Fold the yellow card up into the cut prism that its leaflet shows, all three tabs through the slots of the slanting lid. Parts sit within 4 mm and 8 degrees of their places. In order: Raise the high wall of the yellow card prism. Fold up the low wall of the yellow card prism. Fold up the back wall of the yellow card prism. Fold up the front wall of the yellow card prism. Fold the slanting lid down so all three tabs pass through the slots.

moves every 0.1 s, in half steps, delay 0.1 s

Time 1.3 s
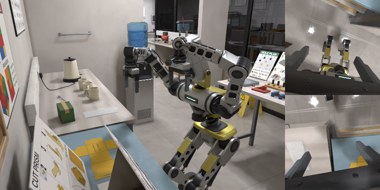C519 R479596559500600500552500414110e507557624 L540581517500600500448500586110e603552493

hold
R500496500 L500496500
R500486500e500486500 L500486500e500486500
R500472500e500470500 L500472500e500470500
R500460500e500460500 L500460500e500460500
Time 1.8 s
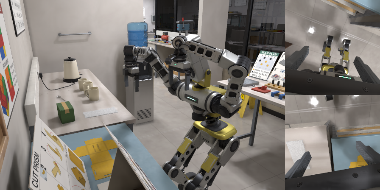C519 R479592559500600500552500414110e507554623 L540578517500600500448500586110e603549493

R500450500e500458497 L500450500e497458503
R500450500e500458497 L500450500e497458503
R500458500e501458499 L500458500e499458501
R500460500e500458500 L500460500e500460500
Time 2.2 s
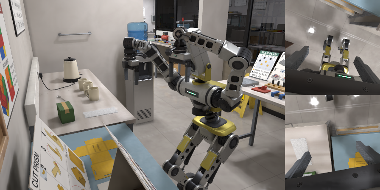C519 R479582559500600500552500414110e507545623 L540567517500600500448500586110e603539494

R500460500e500460500 L500460500e500460500
R500460500e500460500 L500460500e500460500
R500462500e500460500 L500462500e500460500
R500460500e500460500 L500460500e500460500
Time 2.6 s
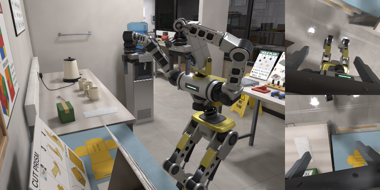C519 R479573559500600500552500414110e507536623 L540558517500600500448500586110e603531494

R500460500e500460500 L500460500e500460500
R500460500e500460500 L500460500e500460500
R500462500e499460501 L500462500e501460499
R500468500e497460503 L500468500e503460497
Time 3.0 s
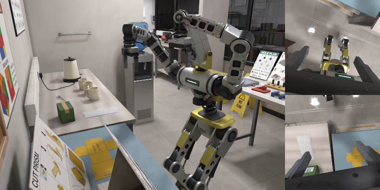C519 R479564559500600500552500414110e507527623 L540550517500600500448500586110e603522494

R500482500e497470503 L500480500e504470496
R500494500 L500494500
hold
hold
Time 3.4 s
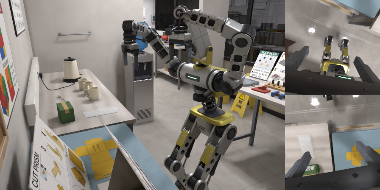C519 R479562559500600500551500414110e507524624 L540547517500600500448500586110e603518493

hold
hold
B506500506
B519500518
B535501532
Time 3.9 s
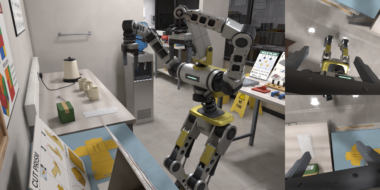C519 R477562555500600500554500416110e503524620 L539547515500600500446500584110e602518492

R494504494 B547502543
R497502494 L497502494 B554502550
B556502551
R501500499 B553502548
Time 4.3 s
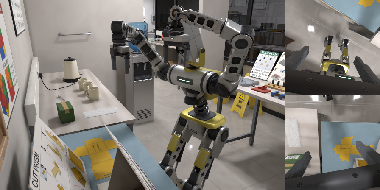C519 R464562526500600500565500424110e481524594 L531547494500600500435500576110e597518481

B545502541
B532502530
B516501516
R502496507
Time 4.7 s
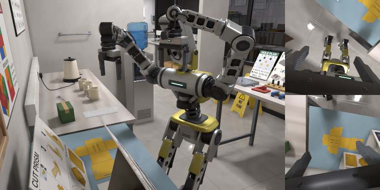C519 R457562504500600500572500430110e468524575 L527548480500600500428500569110e595518474

hold
L500498503
hold
hold
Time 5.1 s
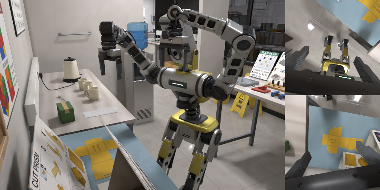C519 R458562506500600500572500430110e469524576 L528547481500600500428500570110e595518474

hold
R500500497500502500500 L501500499
R491502480500516500500 L503500489496506504500e507508487
R484506462500530500500 L506498476492512509500e514516474
R476510444500544500500 L510496466488518513500e526520472
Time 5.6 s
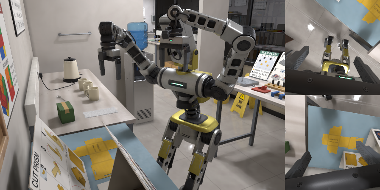C519 R456562503500600500566500425110e469524571 L528547479498600498430500572110e596520471

R471510431500554500500 L513496460486522517500e538520478
R468512426500560500500e508542408 L512494459485522519500
R467516427500560500500 L512492459485522519500
R470526436499556501500 L510494463488520519500e538530472
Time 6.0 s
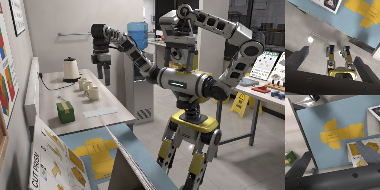C519 R450565488501600500530500405110e472533551 L531546471484598489442500582110e605524467

R475532443499550501500 L510496466488520519500e532536467
R479542452500552500500 L512494464488520519500e532538470
R482558458500556500500 L509492462489520520500e536536476
R484570468499558501500e487540479 L510494460491522521500
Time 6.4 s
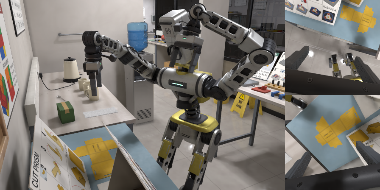C519 R445573477501600500490500401110e476547535 L533545463468593484456500590110e612532460

R488576478499560501500e469516509 L512494462491522521500
R493576487499560501500e464502524 L512492464492522523500
R497578494500560500500e464504526 L512492464492522523500
R500580497500560500500e464510524 L512492462495522523500
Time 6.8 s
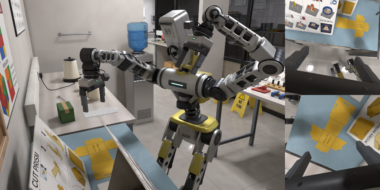C519 R443590473500600500448500415110e469549539 L535543454450585485472500596110e621542456

R500582497500560500500e469516521 L510492463495522523500
R500580500500560500500e469522515 L512492464496522524500
R500580500500560500500 L513492466496522524500
R499590499499546501500 L512490464498522523500
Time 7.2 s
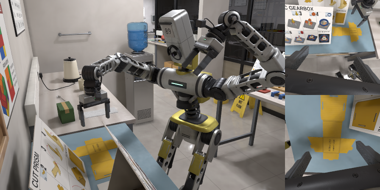C519 R443608473500600500416500446110e462554542 L538542446434574492488500599110e627551453

R500608500500524500500 L513492466499524524500
R499602501e477552501 L512492470499520521500
R500580500 L509494476499514516500
R500548500 L504496487500508508500
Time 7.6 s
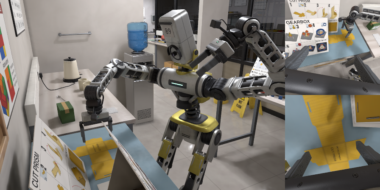C519 R443629472500600501408501461110e458563542 L541540439422563503504500600110e631559452

R500520500 L503498494
L501500499501500501500
hold
L499500501500500500500
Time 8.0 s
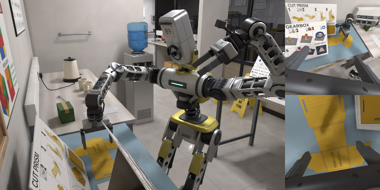C519 R443633472500600500408500461110e458565541 L541539438420560505507500600110e631559452

hold
hold
R500498503 L500500503
hold
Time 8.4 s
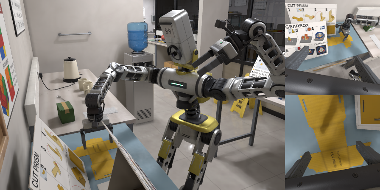C519 R443633472500600500408500461110e458564542 L541539438420560505507500600110e631559452

hold
hold
R503526500500500500496
R504552501
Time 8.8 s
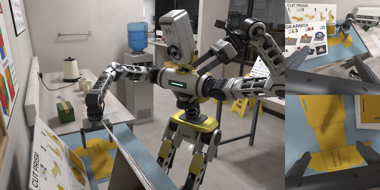C519 R443633473500600500408500461110e458565542 L541539439420560505507500600110e631559452

R503560503
R500552500
R500540500
R500528500
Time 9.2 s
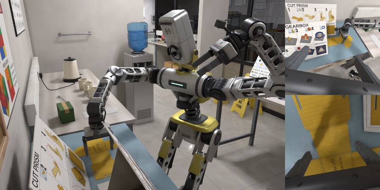C519 R443645473500600500408500461106e457571541 L541539439420560505507500600110e631559452

R500514500
hold
hold
R501504501500500500488
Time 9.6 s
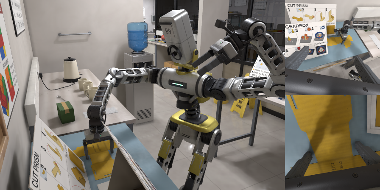C519 R443647473500600500408500461106e457571541 L541539439420560505507500600110e631559452

R501504501500500500481 L499500499
R500504500
R500504500499500499500
R500502500486500495500
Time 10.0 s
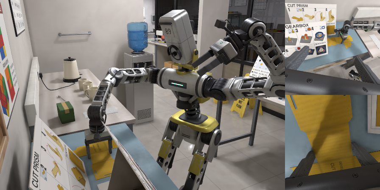C519 R443647473500600500408500461089e457571541 L541539439420560505507500600110e631559452

R500502500473500488500
R500500500467500485500
R500500500467500485490 L496504502500502500500
R500502500479500491490 L485522505500506506500
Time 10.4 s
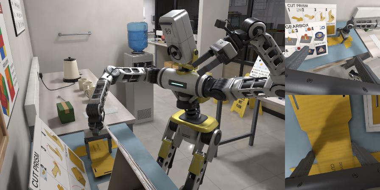C519 R443647473508598481408500461090e448571553 L541539439420560505507500600110e631559452

R500500500493500496490 L469546509502512513500
R500486500 L455568512503518520500
R503462500499498499500 L447582518503522523500
R510434498487492493500e492470528 L444586521505522524500
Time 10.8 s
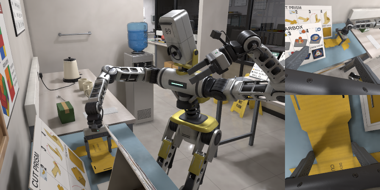C519 R443644473511596475408500461089e447569556 L533551441415551515517500598110e634568451

R523420497476484488500 L444586521506524525500
R541424495466480481500 L444588521508524524500
R558434494460478476500 L444588521508522524500
R568442495458476474500 L444588521508522524500
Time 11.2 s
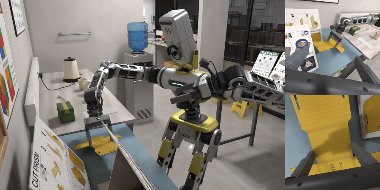C519 R450629472525587458413501450089e443567568 L521570446412535532534500594110e633575450

R569448497461478474500 L448584520509522522500
R557460499470484477500 L458566518509518517500
R541472500478488482500e493518516 L468544514506512511500e468534481
R533476501483488486500e495520514 L473532513504510510500e471546481
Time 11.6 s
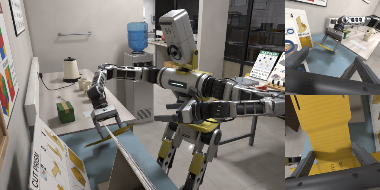C519 R463618472545568443421500438089e440573575 L511585450414519547548499588110e626580445

R530476501484490488500 L475534512504510510500e469548487
R537474502481488482500 L465532522506512511500e461548485
R557462501475482474500 L443528542510516515500e437562482
R564454503471480470500 L432520554512520517500e422570484
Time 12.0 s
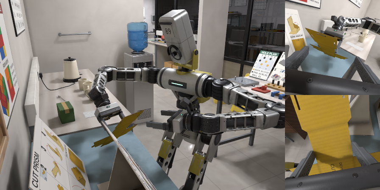C519 R471612472558554439427500431089e439580578 L504592454417510555555500583110e616591442

R557458504474484472500 L442508550510516512500e430560492
R540468505481488479500 L463498536507510510500e452542498
R520484502491494489500 L483498517
hold
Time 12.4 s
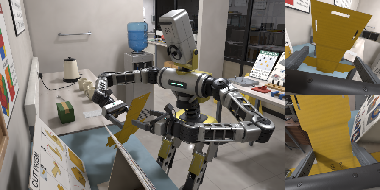C519 R482604473572532439435500424089e439587578 L493594464423498564564500577110e606601441

R503500500
hold
hold
hold
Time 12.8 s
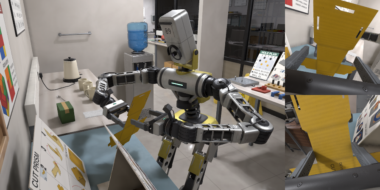C519 R482604473573531439435500424089e439587578 L493594464423498564564500577110e606601441

R499502499 L501500499
hold
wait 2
L476500519501502499500e476514499
L451500537e452530501
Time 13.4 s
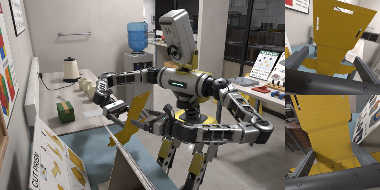C519 R482604472573531439435500424089e439587578 L492594464423499564564500577110e604602441

R499500501 L450500538e453528503
L467496526e466522504
L488482510e484510502
L503466497e497502500
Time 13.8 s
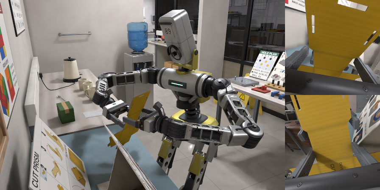C519 R482605473573531439435500424089e439587578 L483593471424498565565499576110e596607441

L511456491e501502501
R500502500499498501500 L511464491e503498500
L508472494e500498500
L506480494e500502500
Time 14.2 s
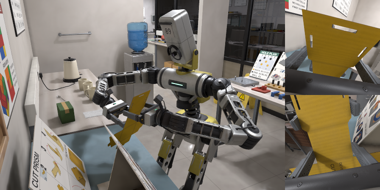C519 R482605472573531439436500423089e439587578 L485585469423499564564500577110e596606441

L503488497
L501496499
hold
L500502500501500501485
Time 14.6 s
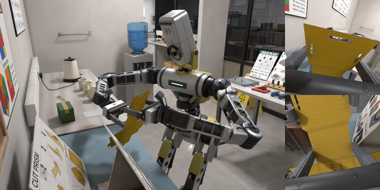C519 R482605472573531439436500423089e439587578 L486583469424499564564499576110e596606441

hold
hold
hold
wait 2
R501498501500500500516
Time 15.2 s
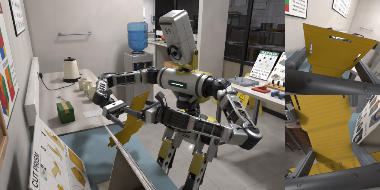C519 R482605472573531439436500423089e439587578 L486583469424498565565499576107e596607441

hold
R500500500
hold
R494500503503500503500 L513510495497500497500
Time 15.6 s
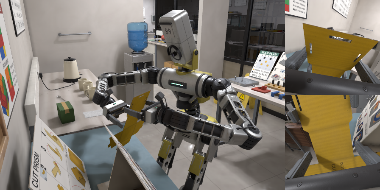C519 R482604473573531439436500423105e439587578 L486583469424498564564499576107e596607441

R486498512507500510500 L534530491491500492500
R476498519513500518460 L552552483488500486500
R470502526519500524460 L560566480484500482500
R468512530522500526460 L562578479482500478500
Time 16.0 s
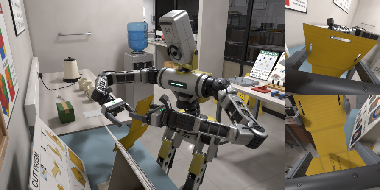C519 R479604476569542442436500423075e439580580 L494591466423508564564500577107e607606442

R472526532523500528460 L559584479481500476500e558478508
R478538529523500528460 L555590483480502478500e550478509
R481544526523500528476 L549592492477502478500
R485546522523500528500 L542594499475500479500
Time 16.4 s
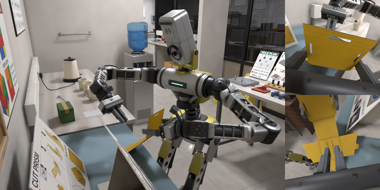C519 R473610482558565451436500423000e439573581 L506610462427529561564501577107e618602444

R488548522523500528500 L534594505476498482500
R489548520523500528500 L524590506474498484500
R488548519522500526500e509470476 L511578503476498485500
R490548516522500526500 L504562498478500488500
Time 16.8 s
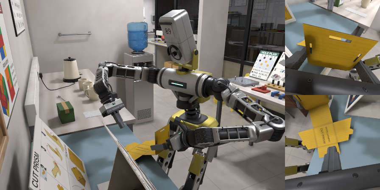C519 R470621487543583464436500424000e440567578 L513630463431549553564507577107e622601446

R490548513523500528500 L501548499483500495500
R492548509523500528500 L500530500489500497500
R493548504523500528500 L499512501
R494548503523500528500 L499502499
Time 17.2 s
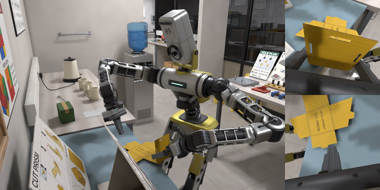C519 R468632489525595479436500423000e444563569 L513639463433558547564513576107e621602446

R496546502522500526500
R497544500520500525500
R497540500519500524500
R500534497513500518500
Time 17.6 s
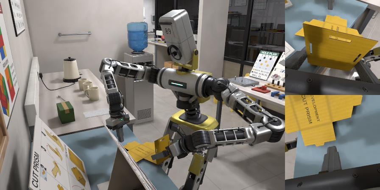C519 R467642489506600495436500423000e449561556 L513639463433558547564512576107e621602446

R504530496507500510500
R507522493
R511510491
R512500490
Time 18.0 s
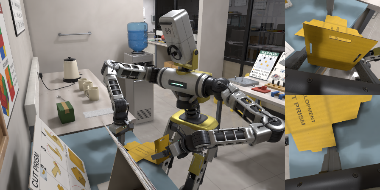C519 R468647488499600500436500423000e451563551 L513639463433558547564512576107e621602446

R508496494
R507492496
R506488497 L497500503503500500500
R507482496 L496502502506500497500
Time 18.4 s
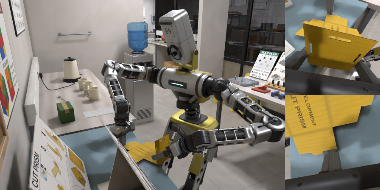C519 R469646487499600500436500423000e452562551 L513639462433558547564512576107e621602446

R507474496 L493504502508500494500
R508466494e507480501 L494504500513500493500
R510462493e508478500 L496506499513500493500
R511464491e507484498 L497504500508500494500
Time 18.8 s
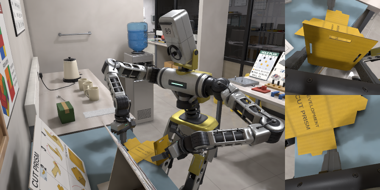C519 R471640486499600500436500423000e453559551 L513640462436558551564503577107e619604445

R511470491e508484497
R511488491
R511510491
R517520485
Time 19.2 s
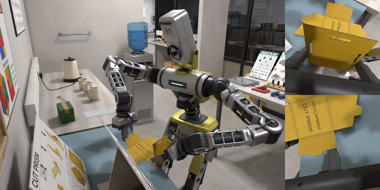C519 R473636484499600500436500423000e454557549 L513640462437558552564501577107e618604445

R526514478
R533510474
R535512472
R532522472
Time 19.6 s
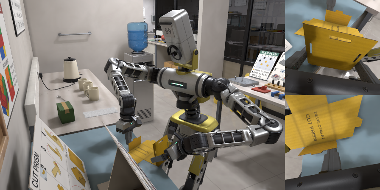C519 R479639480499600500436500423000e458560543 L513640462437558552564501577107e618604445

R528530477
R518532484
R508528491
R504518496
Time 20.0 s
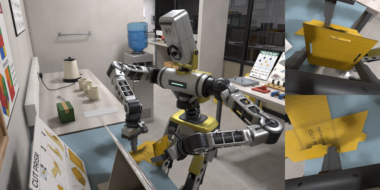C519 R484645475500600500436500423000e461564538 L513640462437558552564501577107e618604445

R501508499
hold
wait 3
R497496503
R492480506
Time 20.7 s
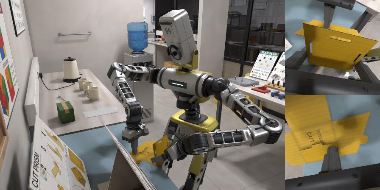C519 R484645475500600500436500423000e461564538 L513640462437558552564500577107e618604445

R482466513
R475464520
R468472528
R461482532
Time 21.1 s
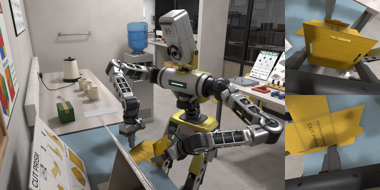C519 R479639479500600500436500423000e457560544 L513640462437558552564501577107e618604445

R467488526
R485496513
hold
R500500500
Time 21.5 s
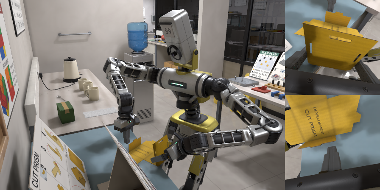C519 R475637483500600500436500423000e455559548 L513640462437558552564501577107e618604445

hold
hold
R484500462 L500500500497500503500
R471500429 L501498501493500504500
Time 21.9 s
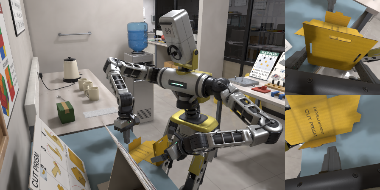C519 R473637480500600500436500423000e456560546 L513640462437558551564502577107e618604445

R478506424 L501498501493500504500
R491506437 L501496501494500506500
R496506441 L501496501496500504500
R496510441 L500498500496500504500
